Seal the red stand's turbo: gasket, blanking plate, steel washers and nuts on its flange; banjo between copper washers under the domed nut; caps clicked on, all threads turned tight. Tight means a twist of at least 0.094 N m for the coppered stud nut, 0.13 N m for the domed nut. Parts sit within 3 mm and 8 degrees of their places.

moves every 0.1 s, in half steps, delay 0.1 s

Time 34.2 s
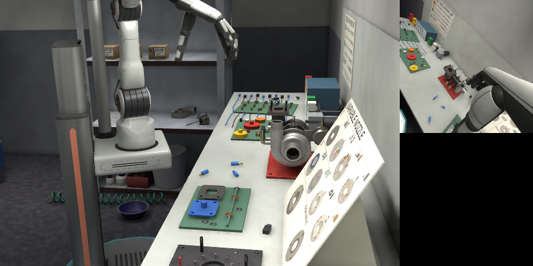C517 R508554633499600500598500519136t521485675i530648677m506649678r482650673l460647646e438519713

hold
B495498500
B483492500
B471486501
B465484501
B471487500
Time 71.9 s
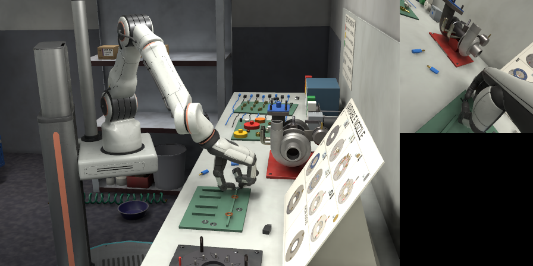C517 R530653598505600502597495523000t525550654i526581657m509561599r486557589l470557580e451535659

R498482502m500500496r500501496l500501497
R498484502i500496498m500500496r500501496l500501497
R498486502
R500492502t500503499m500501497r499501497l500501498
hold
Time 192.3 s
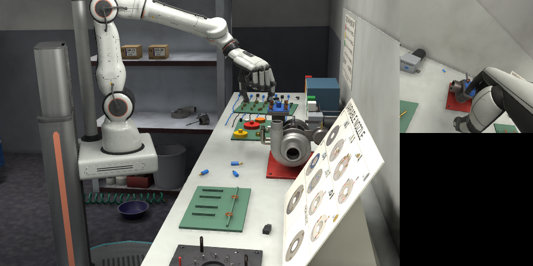C517 R557605695509599494586489450049t522516677i523610678m509562605r486557594l470555584e420519703

R510498480i498507500
R504498476i498508500
R494498476i497508500
R484500480i497503499
R480500488i497498499
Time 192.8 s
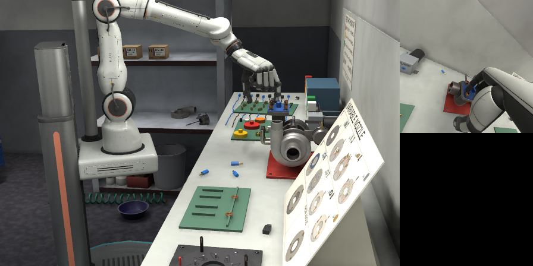C517 R559605691508599494586490451055t522516677i522623678m509562605r486557594l470555584e421519703

R480498496i499496500
R480498504i500495500
R482500510i501493500
R490500510i501492500
hold
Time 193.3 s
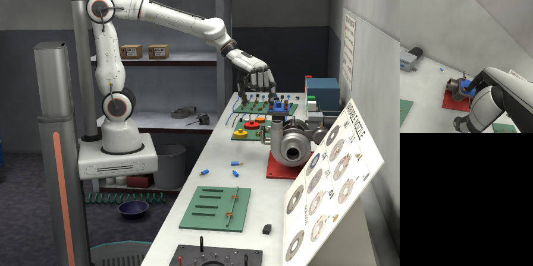C517 R554604690509599494586489450055t522516677i519621677m509562605r486557594l470555584e417519703

Ri502495501
hold
hold
R500500508i502501500
R502500516i502502500
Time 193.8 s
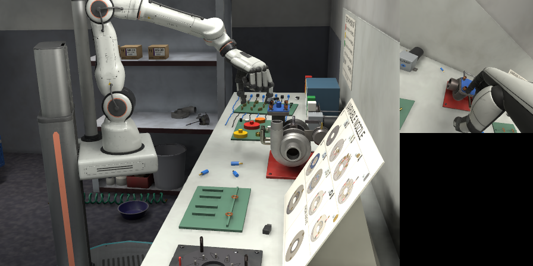C517 R554604691509599494586489450051t522516677i521613678m509562605r486557594l470555584e417519703

R506500520i502503500
R514500520i502504501
R518502512i501505501
R520502504i500506500
R520502494i500509500
